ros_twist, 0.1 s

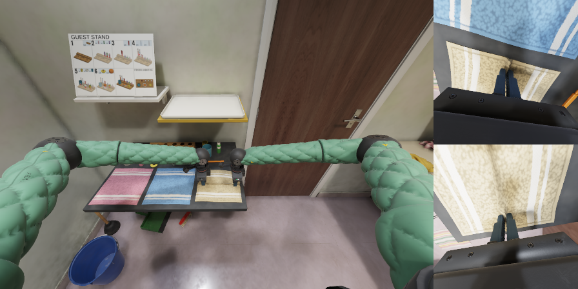R 654 -199 16, 0 0 -100, 99 -14 0, 6. L 686 -17 16, 1 0 -100, 99 -14 1, 4. Base. Head -9 37. Camera 149 -15 709, 78 -12 -61, -15 -99 0

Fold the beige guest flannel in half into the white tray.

right_twist: {linear: {x: 0.006, y: 0.000, z: 0.000}, angular: {x: 0.00, y: 0.00, z: 0.00}}
right_gripper: {position: 0.007}
left_twist: {linear: {x: 0.000, y: 0.000, z: 0.000}, angular: {x: 0.00, y: 0.00, z: 0.00}}
left_gripper: {position: 0.000}
cmd_vel: {linear: {x: 0.000, y: 0.000}, angular: {z: 0.00}}
head: {pan: 0.00, tilt: 0.00}
